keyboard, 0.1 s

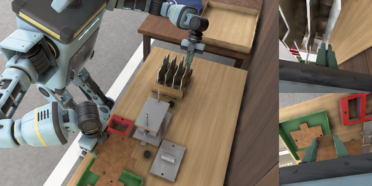R -173 807 415, -1 100 0, 42 0 91, 39. L 227 839 885, -21 85 -49, 91 0 -40, 3. Base. Camera 1005, -2 77 64, 100 2 0

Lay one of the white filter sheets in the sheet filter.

R> a13 f10 s21 x9 L> x3
